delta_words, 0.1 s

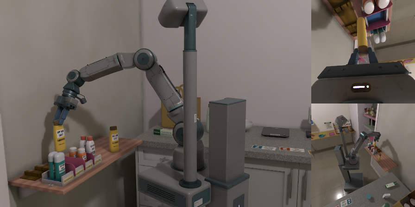R -457 333 1472, -32 85 -42, 80 0 -60, 29. Base. Camera 1501, 0 17 99, 100 2 0

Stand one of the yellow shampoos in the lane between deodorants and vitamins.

R right 9 down 16 near 25 ccw 9 close 8
